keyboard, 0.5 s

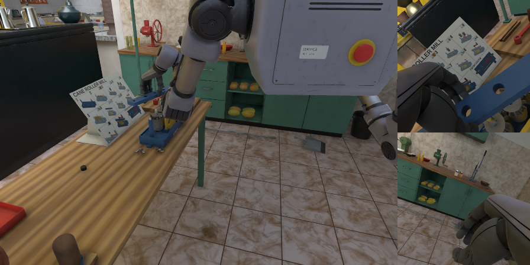R 585 325 1005, -14 92 38, 42 -29 86, 14, tips 15 32 124, 22 61 125, 5 61 125, -11 40 66, -27 38 60. L -210 393 1117, -1 100 2, 82 2 -57, 38, tips 16 -20 125, 23 -73 125, 5 -73 126, -13 -73 122, -32 -68 109. Base. Camera 645, 0 48 88, 100 -1 0

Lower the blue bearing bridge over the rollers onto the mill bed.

L> d14 f11 w61 i1 q15 x15
